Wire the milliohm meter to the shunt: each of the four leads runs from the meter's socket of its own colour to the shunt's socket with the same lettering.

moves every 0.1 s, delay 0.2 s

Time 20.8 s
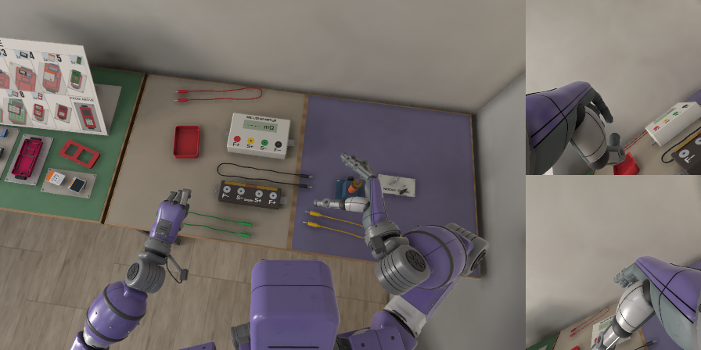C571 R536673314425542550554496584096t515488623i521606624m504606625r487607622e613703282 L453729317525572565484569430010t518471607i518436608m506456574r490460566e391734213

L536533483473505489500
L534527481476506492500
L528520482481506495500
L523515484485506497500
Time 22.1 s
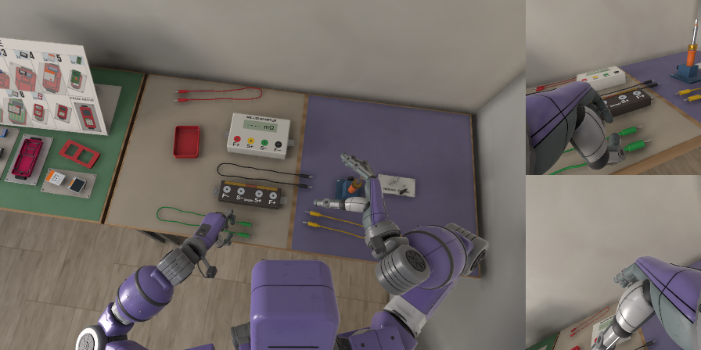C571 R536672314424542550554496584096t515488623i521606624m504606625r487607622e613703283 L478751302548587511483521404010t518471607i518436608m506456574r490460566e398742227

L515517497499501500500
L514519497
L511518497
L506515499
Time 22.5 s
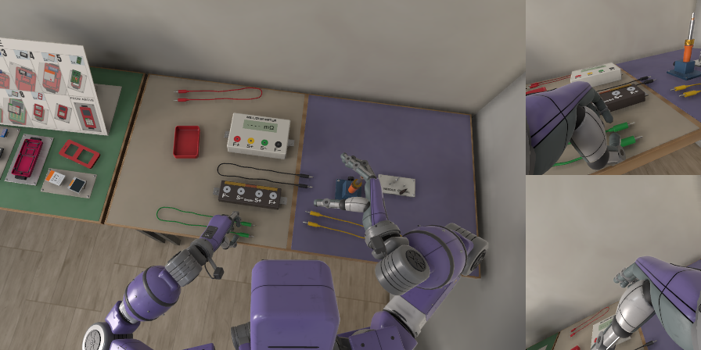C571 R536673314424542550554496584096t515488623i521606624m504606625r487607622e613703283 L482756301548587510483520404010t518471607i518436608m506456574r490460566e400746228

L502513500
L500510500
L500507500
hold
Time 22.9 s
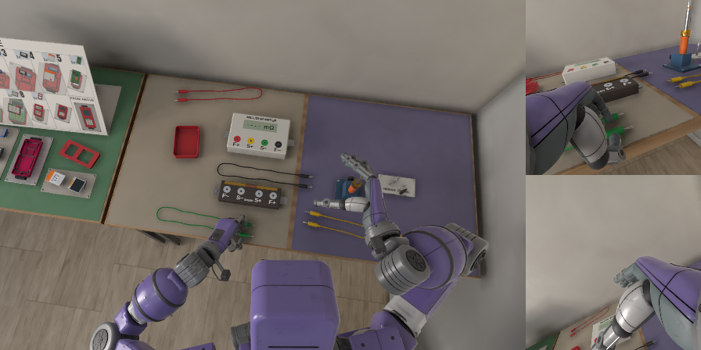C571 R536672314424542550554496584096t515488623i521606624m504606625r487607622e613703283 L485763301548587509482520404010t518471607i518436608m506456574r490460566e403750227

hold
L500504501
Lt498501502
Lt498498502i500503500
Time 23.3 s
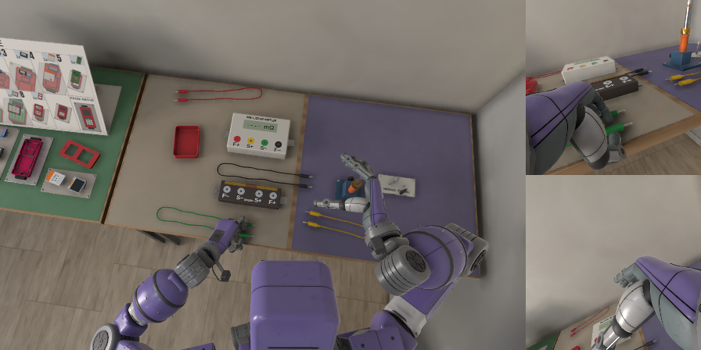C571 R536672314424542550554496584096t515488623i521606624m504606625r487607622e613703283 L485763300548587510482521404009t519470605i518436608m506456574r490460566e403751226

Lt499496501i501505500
L500503501
Li501505500
L500502501t499498500i500505500
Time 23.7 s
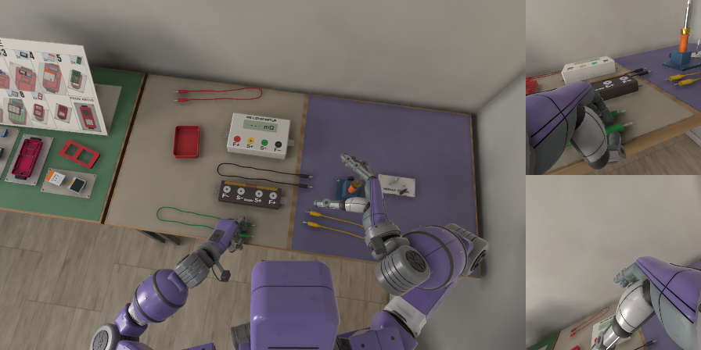C571 R536672314424542550554496584096t515488623i521606624m504606625r487607622e613703283 L485763300548587510482520404007t519469606i518438608m506456574r490460566e403751226

Li500505500
Lt499498500i500505500
L500501500t499500500i500501500
Lt500497499i501502498m500500498r500500498
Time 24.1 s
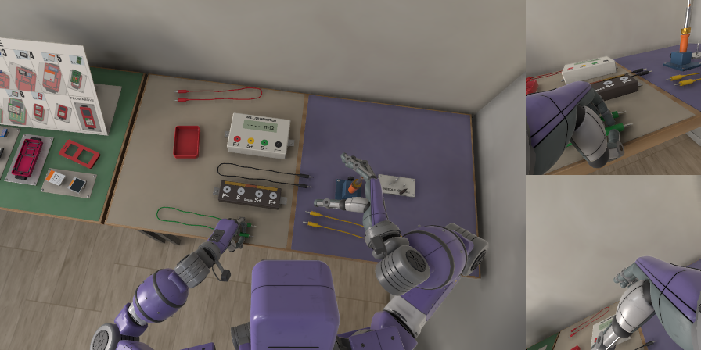C571 R536672314424542550554496584096t515488623i521606624m504606625r487607622e613703283 L485763301548587510482521404001t518466606i519443608m506456574r490460566e403751226

L500499500t500495497i501505496m500500497r500500497
L500494500m500500497
L500484500t500494497i501506497m500500497r500500497
L500477500t500497499i501504499m500500497r500500497
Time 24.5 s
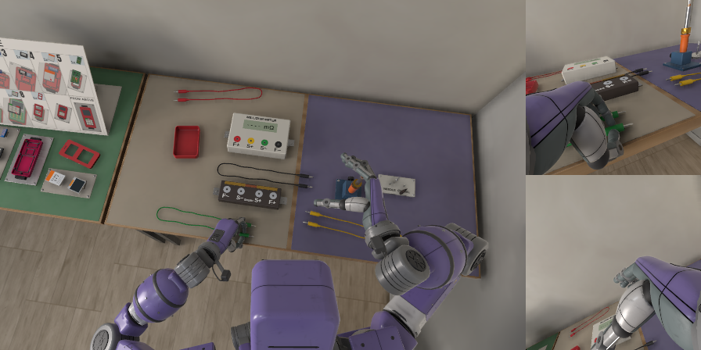C571 R536672314424542550554496584096t515488623i521606624m504606625r487607622e613703283 L485763301548587510482520404001t518466606i519444608m506456572r490460564e403750227

L500476500m500500497
L500481500m500500497r500499497
L500489500m500500497
Li500503498
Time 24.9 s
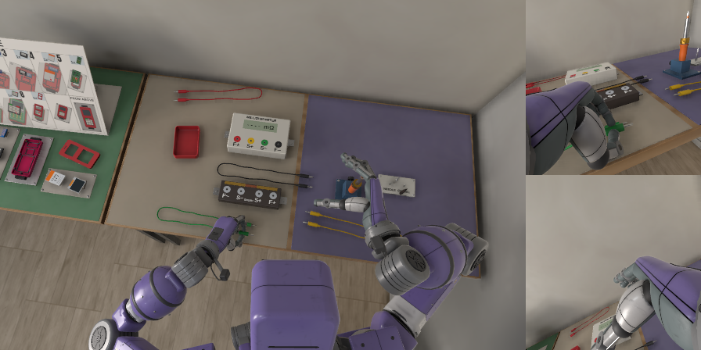C571 R536672314424542550554496584096t515488623i521606624m504606625r487607622e613703283 L485755301548587510482520404001t518466606i519444608m506456569r490460561e402748230

hold
hold
hold
R502503505497500501500e507500494 L501497504502501501500t500495498i501505497r500499500
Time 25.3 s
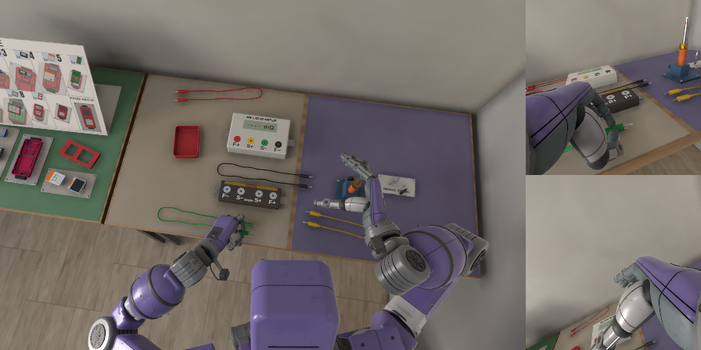C571 R536672314424542550554496584096t515488623i521606624m504606625r487607622e613703283 L485752301548587510482520404001t518466606i519444608m506456566r490459559e402747232

R504507512494499502500e512501488 L502494509504503504500t501492497i502507496m500499499r499499499
R507513520491499504500e513508487 L504490514507505507500t501492496m500499498
R510519527487498506500e511512487 L506487519509507509500i502508495m500499498r500499498
R511523532484498507500 L507486522511508511500i501509495m500500498r500499498
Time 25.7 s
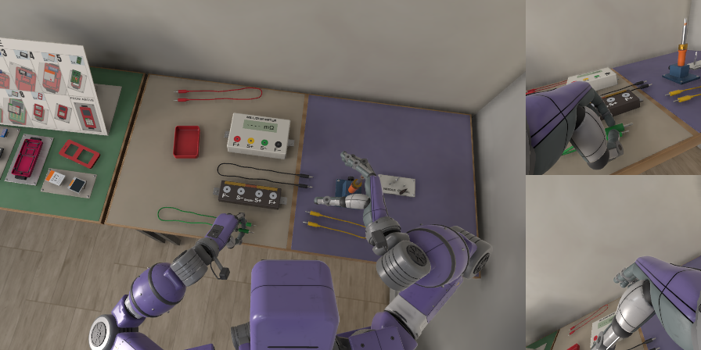C571 R537674316424543548553501585096t515488623i521606624m504606625r487607622e615703280 L486751302546588511480523405001t518466606i519444608m506456566r490458558e403747234

R512526533483498507500e505517494 L507486523512508512500
R512529534483498507500e502518497 L507486524512508512500t500492496m500500499
R512533535483498508500 L507486524512508512500
R512536535483498508500 L507487524512509512500t501491496
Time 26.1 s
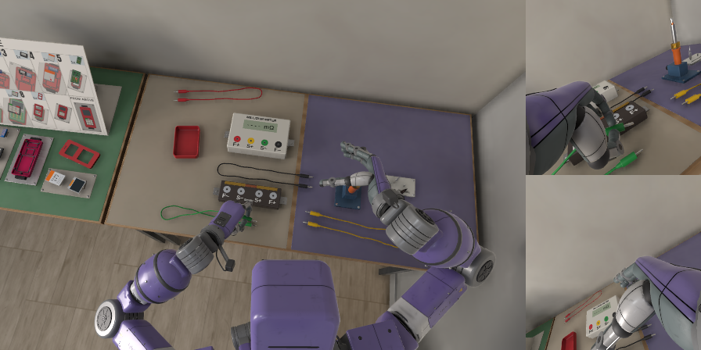C571 R541685330417545534549528583096t515488623i521606624m504606625r487607622e619711276 L488745313532592522463533413001t518466606i520444608m506455563r490457556e407743246

R512537534484498507500 L507489524512509512500t501491495
R512539533484498507500 L507490524512508512500t501489494i501511493
R512542534483498507500 L506491524512508512500t501487493i501512492
R511543533484498506500 L506492523512508511500t501485492i501514491
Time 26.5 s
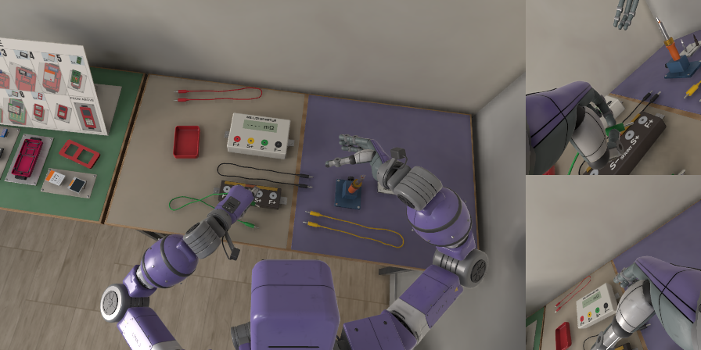C571 R546700345411542519541553574096t515488623i521606624m504606625r487607622e618717276 L490740324518592535446539426001t519465606i520444608m506455563r490457556e412738255

R510544532485498506500 L506493523512509511500t502484491i502515490
R510546531485498506500 L507494523513509512500t502482489i501517488
R510545529485499506500 L506495523512508512500
R509544528486499506500 L506496524512508512500i504516489
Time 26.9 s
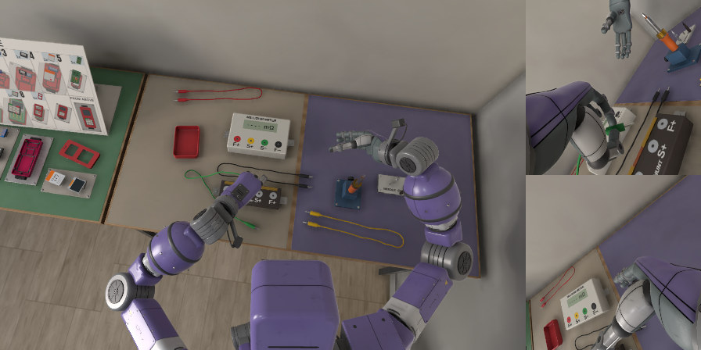C571 R550719358407536506532573560096t515488623i521606624m504606625r487607622e612724281 L493736335508587549430540441001t519465607i519444608m506455563r490457556e415734261

R508541525488499505500 L506496524512509512500
R506531519491499503500 L506498523512509512500
R505521512494500502500 L506499523512508512500
R503511506 L506499524512508512500
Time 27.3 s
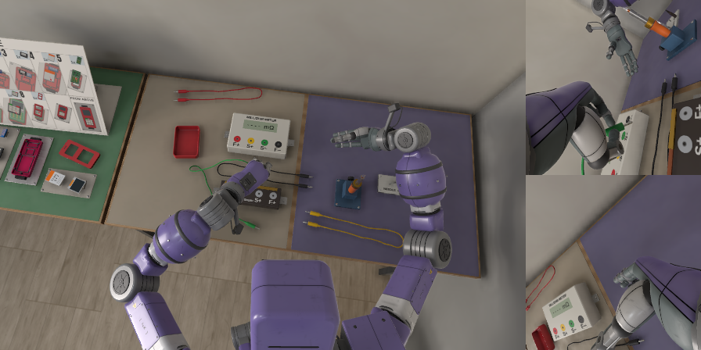C571 R553735368404529498525585547096t515488623i521606624m504606625r487607622e604726287 L495735344501579561418536455001t518465607i518444608m506455563r490457556e418731264

L506500524512509512500e507489509
L506502523512509512500e507489508
L505502523513508512500
R500500500 L505503523512508511500t502484490i503515490
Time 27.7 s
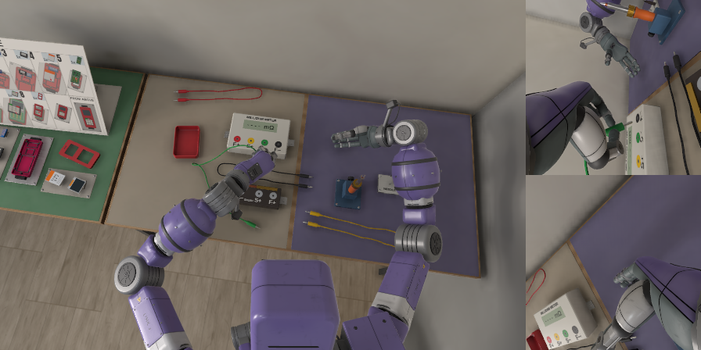C571 R555740371404527496523588542096t515488623i521606624m504606625r487607622e600726290 L497734355496567574408526472001t518465607i518444608m506455563r490457556e421728269

L505505524512509511500t501489494i502511494m500499499
L505506524512509512500t501492495i502508495
L505508521511507511500
L504510516508506508500
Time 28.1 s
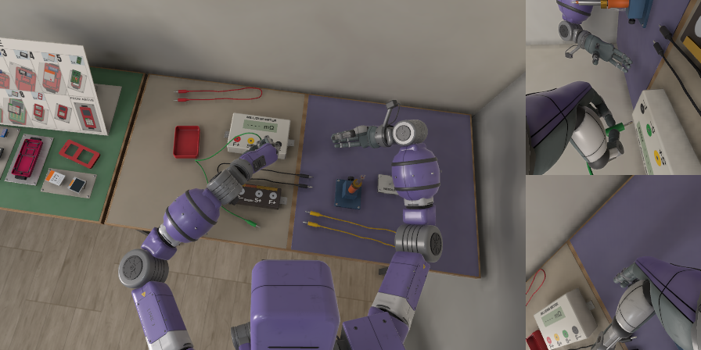C571 R555740371404527496523587542096t515488623i521606624m504606625r487607622e601726289 L500735367496550587401512489001t518465607i518444608m506455563r490457556e426723273

L502512511505504506500
L500511506503502503500
L500510502
L500506500
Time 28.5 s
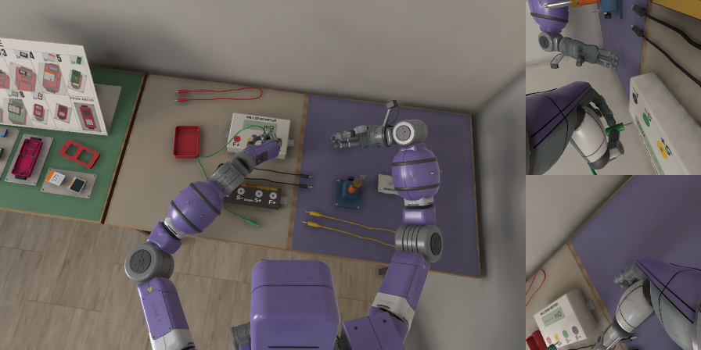C571 R555740371404527496523587542096t515488623i521606624m504606625r487607622e601726289 L501738373498540591400501497001t519466606i520444608m506454562r490457556e429722275

hold
hold
hold
L501502499502500502500
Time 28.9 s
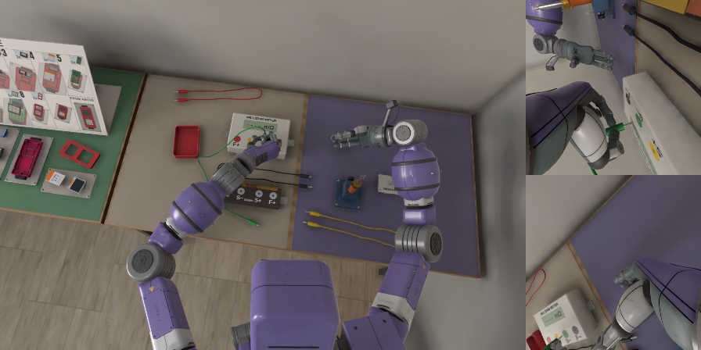C571 R555740371404527496523587542096t515488623i521606624m504606625r487607622e601726289 L501741374498539592400501498001t519466606i520444608m506454562r490457556e430723274

L501503498503500502500
L501503499503500501500
L500502500
L500503500
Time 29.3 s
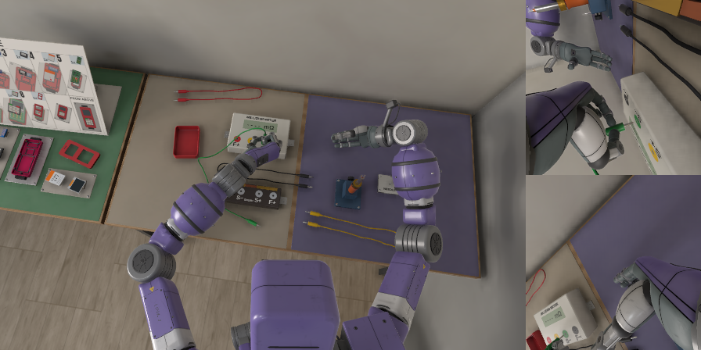C571 R555740371404527496523587542096t515488623i521606624m504606625r487607622e601726289 L501742373497537593400499498001t519466606i520444608m506454562r490457556e430725274

L500503500
L500504500
L500504500
L500505500
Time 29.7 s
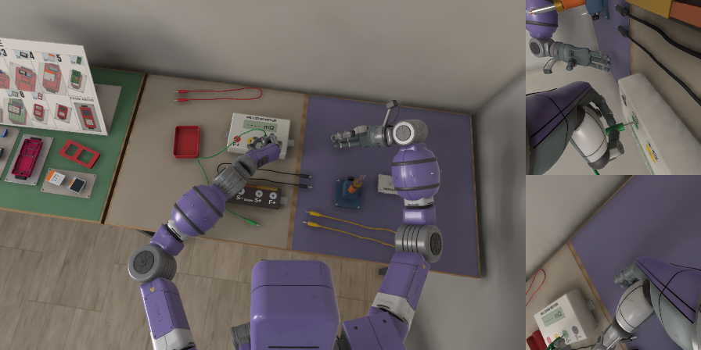C571 R555740371404527496523587542096t515488623i521606624m504606625r487607622e601726289 L501743373497536593400499498001t519466606i520444608m506454562r490457556e430726274

L500505500
L500503500
Lt502491496i501509495
Lt502489495i501511494
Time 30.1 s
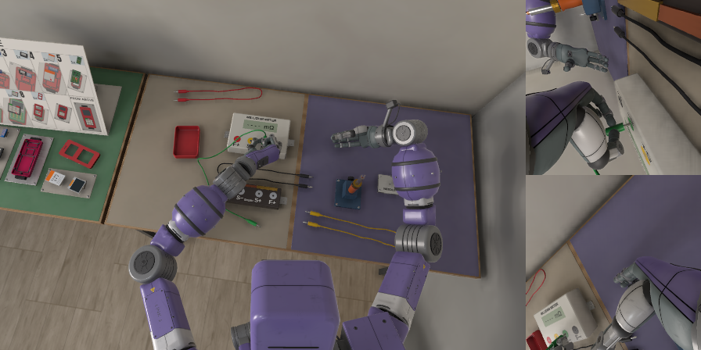C571 R555740371404527496523587542096t515488623i521606624m504606625r487607622e601726289 L501744373497536593400499498001t518466606i520444608m506454562r490457556e430727274

Lt502487494i501512493
L500502500t502484491i502515490
L500504500t503481489i503517488
L499507500t503480488i502519486
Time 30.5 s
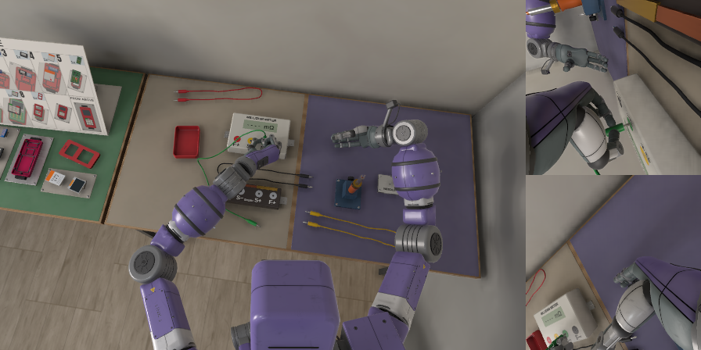C571 R555740371404527496523587542096t515488623i521606624m504606625r487607622e601726289 L501745373497536593400499498001t518466606i519444609m506454562r490457556e430727274

L499508500
L500508500i504518487
L500509500
L500511500499500501500
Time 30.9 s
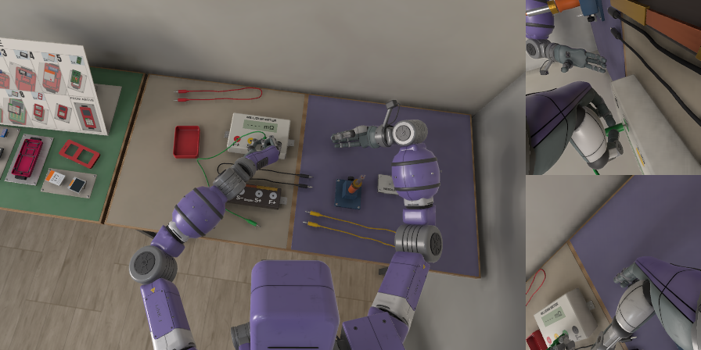C571 R555740371404527496523587542096t515488623i521606624m504606625r487607622e601726289 L501746373497536593400499498001t518465607i519444609m506454562r490457556e430728273

hold
hold
L500507500499500500500
hold
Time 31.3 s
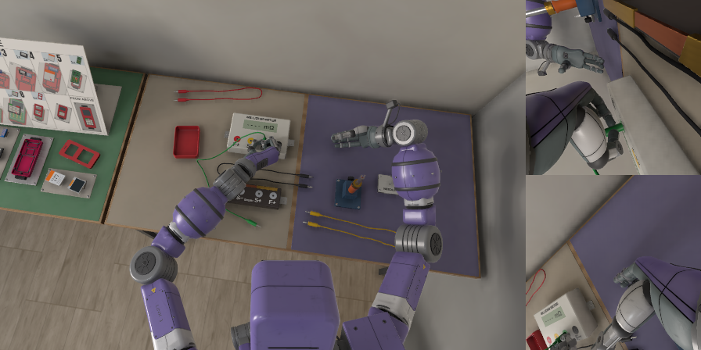C571 R555740371404527496523587543096t515488623i521606624m504606625r487607622e601726289 L501748373497536593400498498001t518465607i518444609m506454562r490457556e430728273

hold
L500504500t503485492i503514491
L500502500t501495497i501505497
Lt500501500i500499500
L500502499t500502500
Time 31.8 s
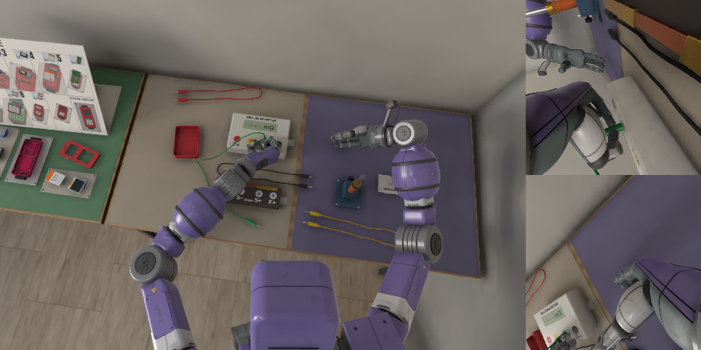C571 R555740371404527496523587542096t515488623i521606624m504606625r487607622e601726289 L501748373498536593400499498001t518465607i518444609m506454562r490457556e430728273

L500500497t500502500i500498500
L500496494t500503501i499497500
L500491489500500499500t500505500i499492499m500501503r500501502
L501484485499499498500m500502507r500502506
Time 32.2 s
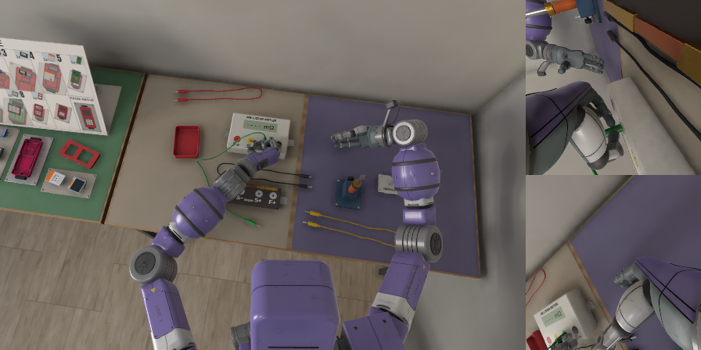C571 R555740371404527496523588542096t515488623i521606624m504606625r487607622e601726289 L501748372497537593400498498004t517467606i518443609m506454562r490457556e429729273

L502473486497498497500t500502500m500502507r500503507
L504463489495498496500m500501507r500502506
L505458492493498494500t500499500m500500505r500500504
L505461494491497492500m500500504r500500503
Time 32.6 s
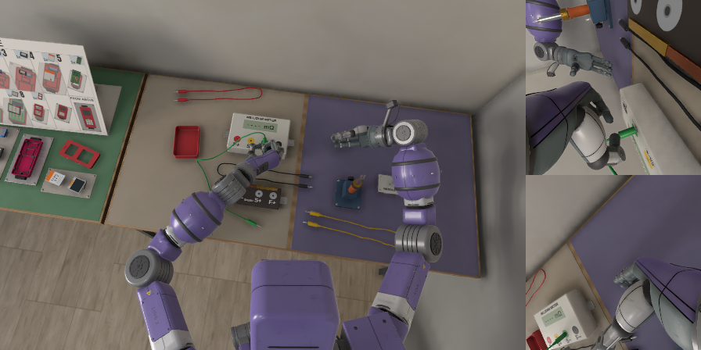C571 R555740371404527496523587542096t515488623i521606624m504606625r487607622e601726289 L501741367497538592400501496011t517472607i518436608m506456568r490459561e427728271

L507471494490496491500
L508483493489495490500
L507496492488494489500m500500501
L507504491487494488500
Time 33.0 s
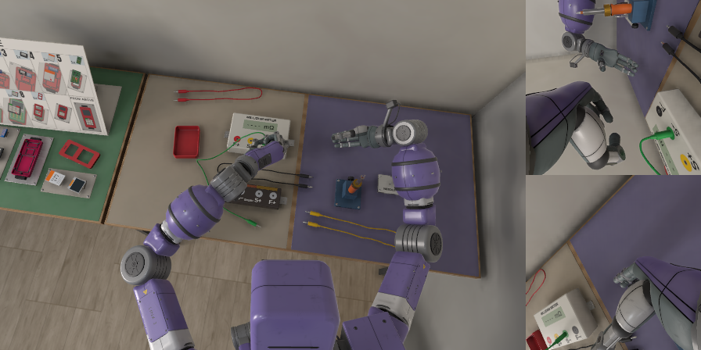C571 R555740371404527496523587542096t515488623i521606624m504606625r487607622e601726289 L504726364498550587401511491010t517471607i517435608m506457573r490460565e427721274

L508507491487494489500
L508508492487493489500e505504502
L507507492487493489500
L507506491487493489500
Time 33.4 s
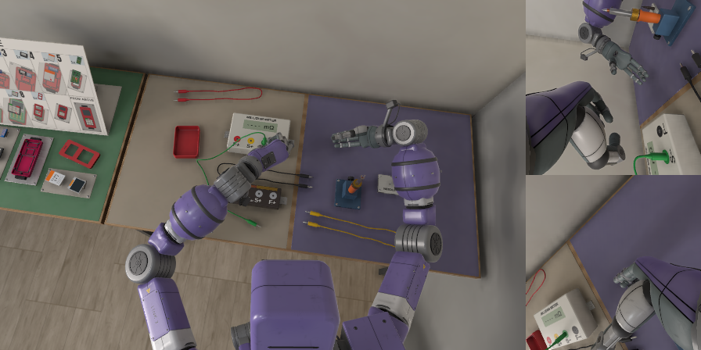C571 R555740371404527496523587542096t515488623i521606624m504606625r487607622e601726289 L507726360500565576405525479010t517471607i517435608m506457574r490460566e430723275

L508505491488493489500
L508506491487492489500
L507505492487492489500
L507504492488492489500
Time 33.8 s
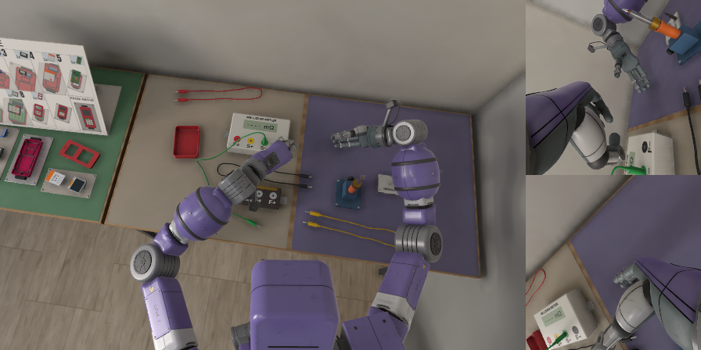C571 R555740371404527496523587542096t515488623i521606624m504606625r487607622e601726290 L511730355505578562413535464010t517471607i517435608m506457574r490460566e432725275

L507504492488492490500
L506504492488491490500
L507503492488491489500
L507503492488491489500
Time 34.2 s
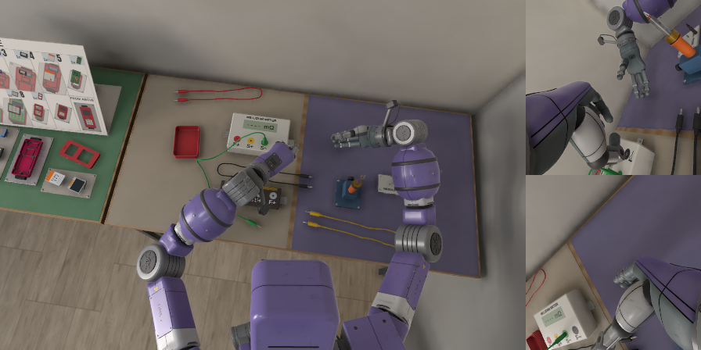C571 R555740371404527496523587542096t515488623i521606624m504606625r487607622e601726290 L514732351513588546427539445010t517471607i517435608m506457574r490460566e435729276

L506503492488491489500
L506503493488490490500
L506505493488490490500
L506507494489490489500
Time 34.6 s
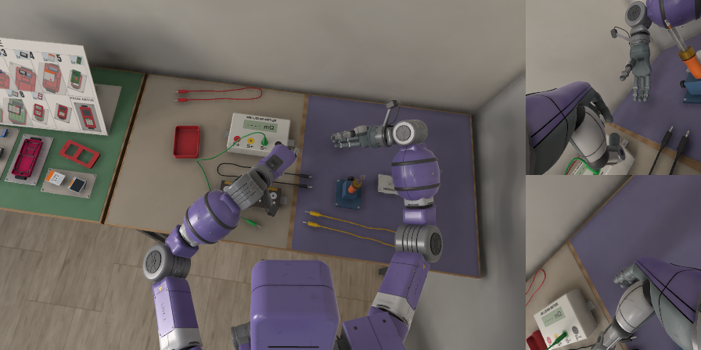C571 R555740371404527496523587542096t515488623i521606624m504606625r487607622e601726290 L517733347521592534440540431010t517471607i517435608m506457574r490460566e437732275

L505512494489490489500
L505516494489489490500
L505519494490489490500
L505523494490489490500
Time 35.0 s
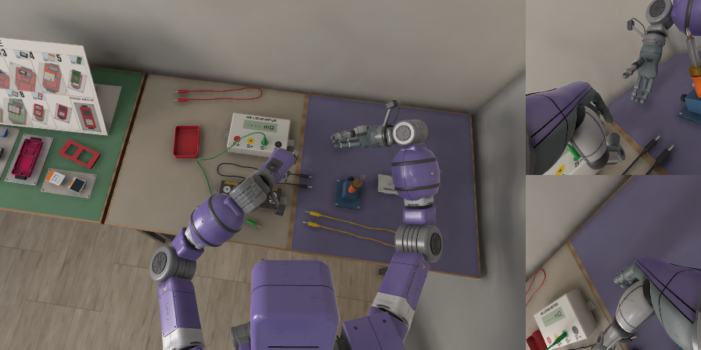C571 R555740371404527496523587542096t515488623i521606624m504606625r487607622e601726289 L520737344532592522458535416010t517471607i517435608m506457574r490460566e440737275

L505524495490490490500e504518491
L504523496491490491500
L503517497493493494500
L502512497495495496500
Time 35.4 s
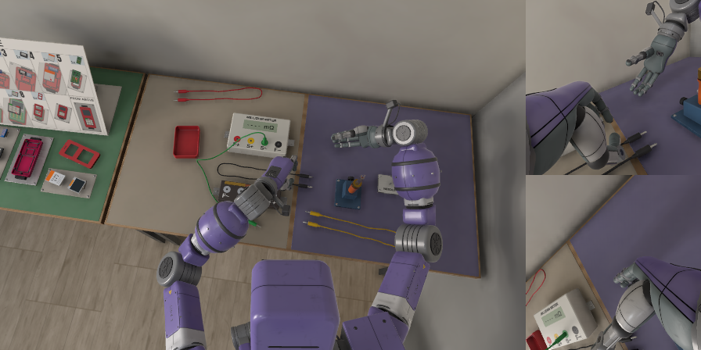C571 R555740371404527496523587542096t515488623i521606624m504606625r487607622e601726289 L522746341543589514477526406010t517471607i517435608m506457574r490460566e443744271

L501506499
L500502500500499499500
hold
hold
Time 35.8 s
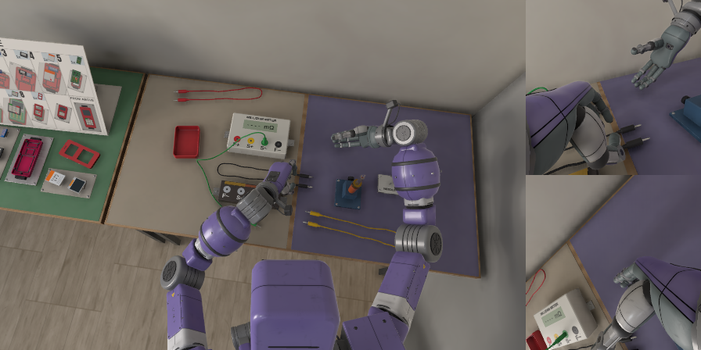C571 R555740371404527496523587542096t515488623i521606624m504606625r487607622e601726289 L523751340548587511486520403010t517471607i517435608m506457574r490460566e444749269

L504503499
L508508498
L513513498
L516517498500499500500
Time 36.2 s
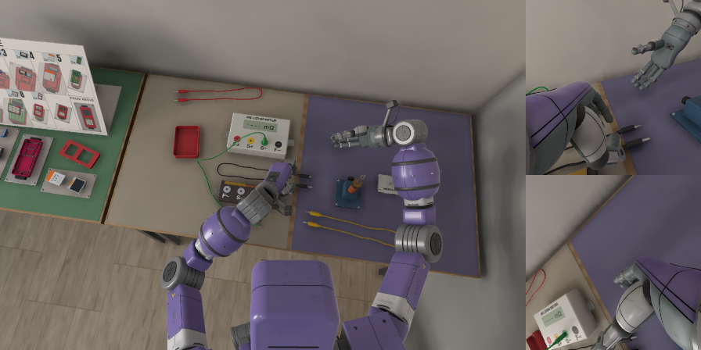C571 R555740371404527496523587542096t515488623i521606624m504606625r487607622e601726289 L524752340548587512486521403010t517471607i517435608m506457574r490460566e444749269

L515518498
L511517498500499500500
L505515499
L502513499
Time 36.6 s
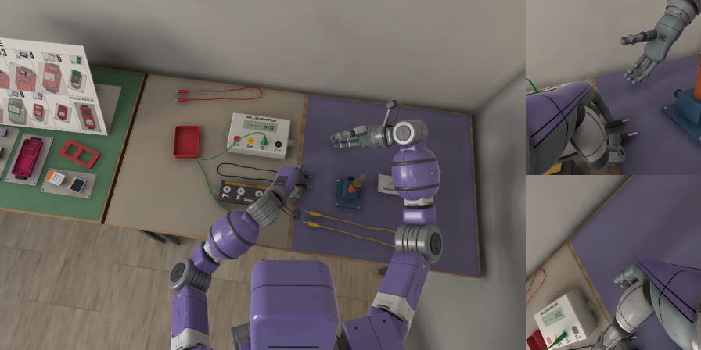C571 R555740371404527496523587542096t515488623i521606624m504606625r487607622e601726289 L531759339548587512487521403010t517471607i517435608m506457574r490460566e450753267

L500510500
L500507500
hold
Lt499501500
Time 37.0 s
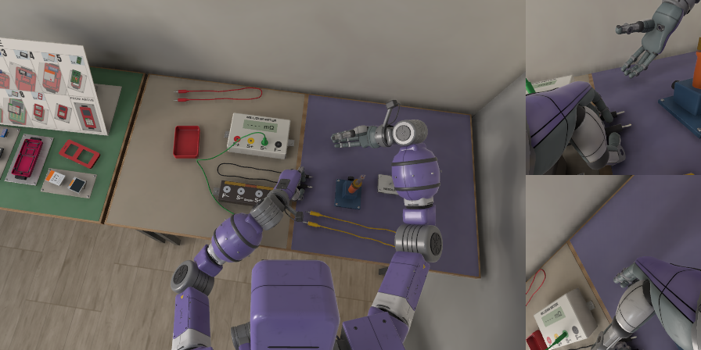C571 R555740371404527496523587542096t515488623i521606624m504606625r487607622e601726289 L531763339548587513488521403010t518471606i517435608m506457574r490460566e450755266

hold
hold
Lt499496500i501505500
L501504500t499496501
L501503500
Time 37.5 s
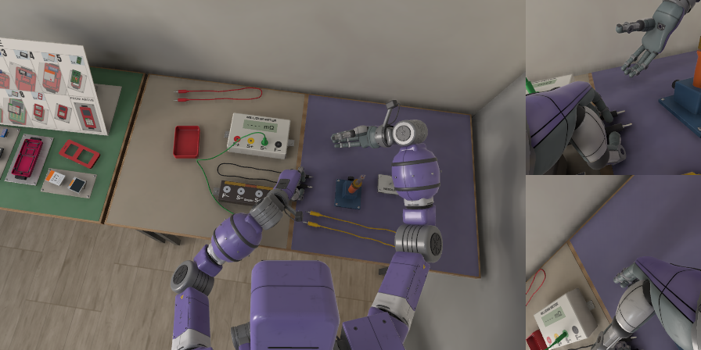C571 R555740371404527496523587542096t515488623i521606624m504606625r487607622e601726289 L531763339548587512487520403009t518470606i518435608m506457574r490460566e450755266

Lt499496500i500505500
L500503501i500505500
L500503500500500500500t499496499i500505500
L499504495497500501500i500505500
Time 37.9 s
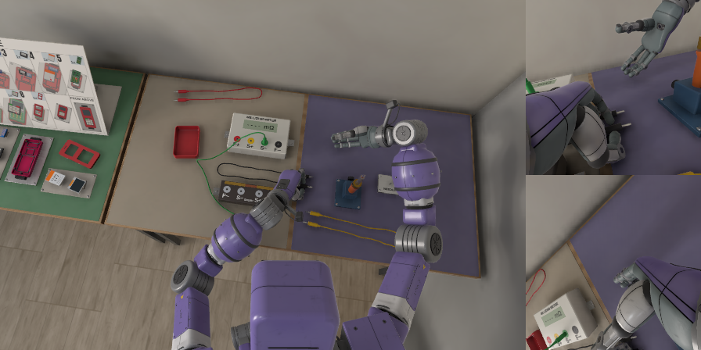C571 R555740371404527496523587542096t515488623i521606624m504606625r487607622e601726289 L531763339548587512487520403004t518468607i518441608m506457574r490460566e450755266

L498505491493500501500t499496500i500499500
L499505490490500501500t500501499i501503498e499495504
L499505492489500502500t500499499i501506497m500500498r500499498
L499505494490500502500t500497498i501509496m500500497r500500497
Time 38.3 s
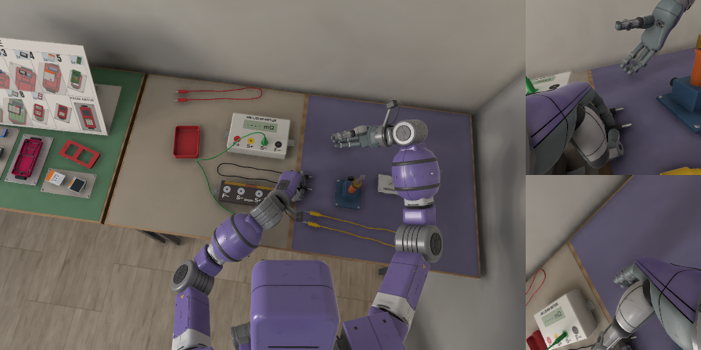C571 R555740371404527496523587542096t515488623i521606624m504606625r487607622e601726290 L531764337547588506487514402000t518464606i518442608m506457574r490460566e450754267

L499504496491500501500i501508497m500500497
L500502497i501507497m500500497r500500497
L500500498m500500497r500500497
L500495498m500500497
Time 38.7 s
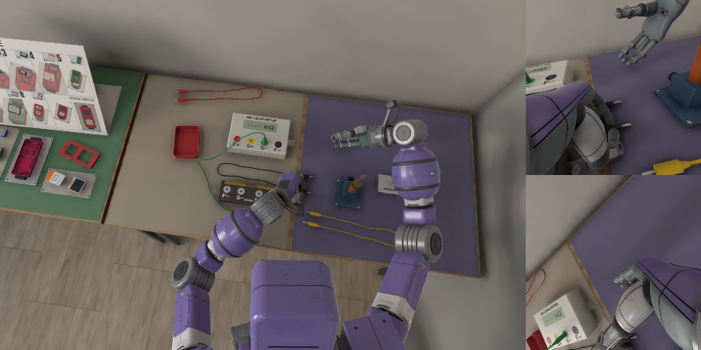C571 R555740371404527496523587542096t515488623i521606624m504606625r487607622e601726289 L531764335546589495488501401000t518465606i519444607m507457571r490460563e451751269

L500489499m500500497r500499497
L500481500t501496498i501506497m500500497
L500478500t501498499i501504498m500500497r500499497
L500480500t500499499i500503498r500499498
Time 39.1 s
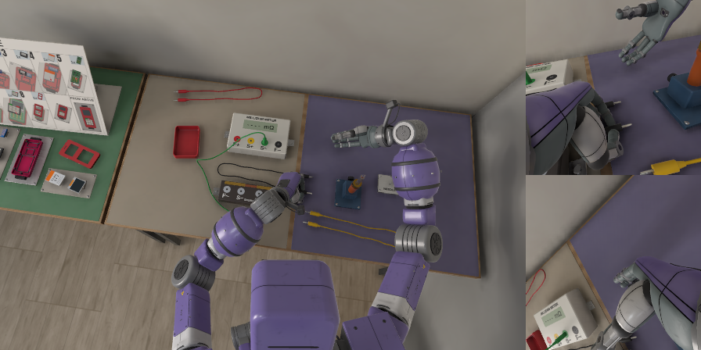C571 R555740371404527496523587542096t515488623i521606624m504606625r487607622e601726289 L531761334546589494488500401000t518466606i519444608m507457567r490459559e451750270

L500485500m500499499r500499499
L500492500r500499501
Lr500500501
hold
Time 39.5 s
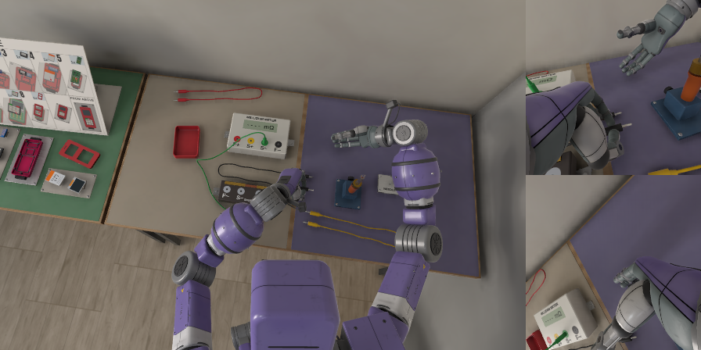C571 R555740371404527496523587542096t515488623i521606624m504606625r487607622e601726289 L531754334546589494487500401001t518466606i519444608m507456565r490458557e452747272

hold
L499498502501501502500t500497498i501505497m500500501
L498496504504503504500t500494497i501507496m499500500
L497493507507505507500m500500499r500499499
L496491509508507509500t500493497i501508496m500499498r500499498
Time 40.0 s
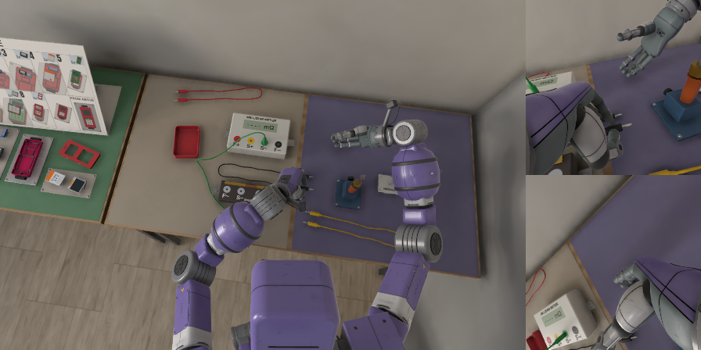C571 R555740371404527496523587542096t515488623i521606624m504606625r487607622e601726289 L531753334545589494487500401001t518466606i519444608m507456565r490458558e452746273

L496489511510508510500
L496489511511509511500
L495489511512509512500
L496490511511509511500
